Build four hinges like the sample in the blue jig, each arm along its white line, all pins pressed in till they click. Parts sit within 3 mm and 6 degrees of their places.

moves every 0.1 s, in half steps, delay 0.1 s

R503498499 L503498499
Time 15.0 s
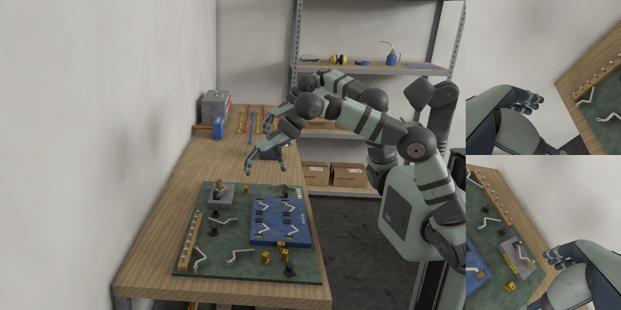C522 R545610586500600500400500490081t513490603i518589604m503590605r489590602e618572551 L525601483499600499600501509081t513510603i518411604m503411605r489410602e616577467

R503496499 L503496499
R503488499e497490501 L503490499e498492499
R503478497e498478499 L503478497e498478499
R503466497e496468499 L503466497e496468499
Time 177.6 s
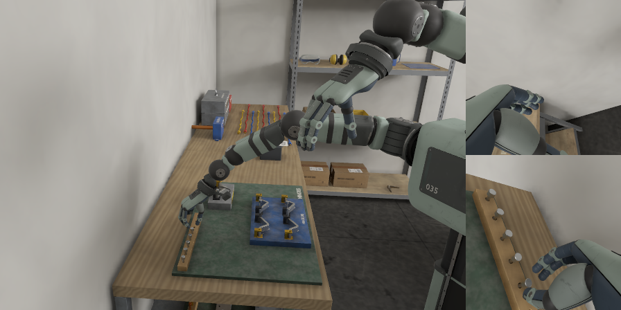C522 R470670519500600500406500465020t513523604i520555605m506555605r492534555e550582521 L540547394500600499591501542081t513510603i518411604m503411605r489410602e631522410

R505514498t500502500i500498500m500498500
R503518497t500505500i500495500m500495500
R503516499i500495500m500495500
R504508500t500504500i500495500m500495500
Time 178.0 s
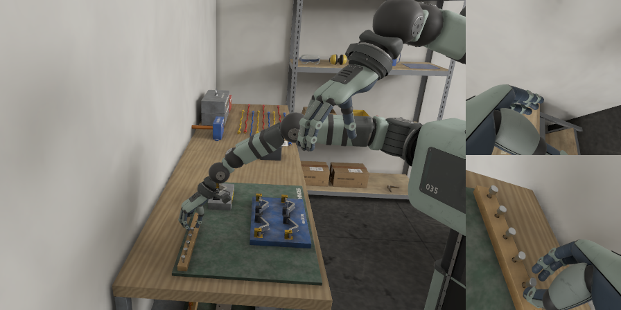C522 R470674518500600499406500466014t513526604i520553605m506552605r492534555e550586520 L540547394500600499591500542081t513510603i518411604m503411605r489410602e631522410

Rt500504500i500495500m500496500
Rt500504500m500497500
Rt500501499i499499499
Rt500505498i499498498m500497498r500500499
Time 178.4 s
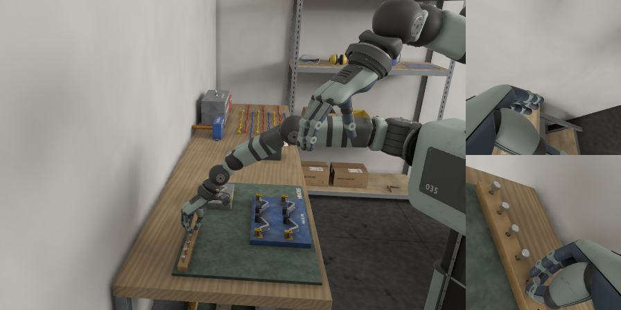C522 R470675518500600499406500466007t513529605i520548606m506548606r492534555e550586520 L540547394500600499591500542081t513510603i518411604m503411605r489410602e631522410

Rt501509497i499496498m499495497r500500497
R503498499t501510497i499495499
hold
Rr500500498
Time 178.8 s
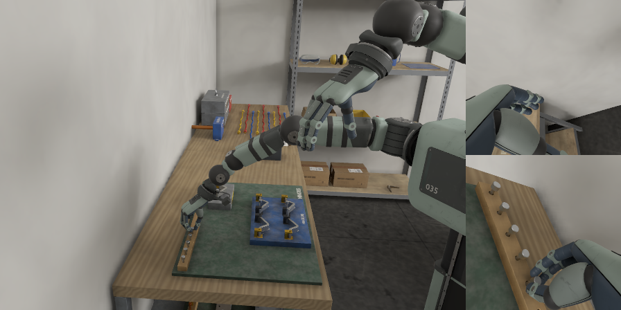C522 R470675518500600500406500466005t513530604i520548605m505547605r492534553e550587520 L540547394500600499591501542081t513510603i518411604m503411605r489410602e631522410

R505494498t501509497i499495498m500495498r500500498
R505482498r500500498
R505468498
R514466503t500510497r500500498
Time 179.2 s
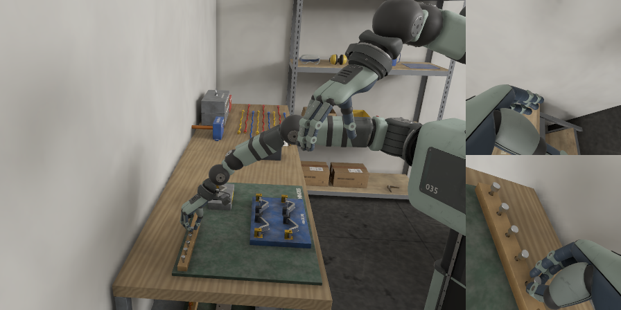C522 R470673518500600499406500466004t513530604i520547605m505547605r492534551e550583520 L540547394500600499591500542081t513510603i518411604m503411605r489410602e631522410

R528470506
R554478516
R576484525r500501498
R593486531498500499500
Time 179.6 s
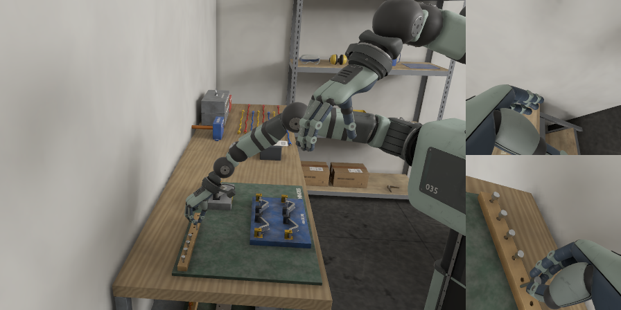C522 R478667521500600500406500466004t513530604i520547605m505547605r492534549e552570521 L540547394500600499591500542081t513510603i518411604m503411605r489410602e631522410

R600484534497500501500
R602486535
R605486534r499501499
R603486533498500499500
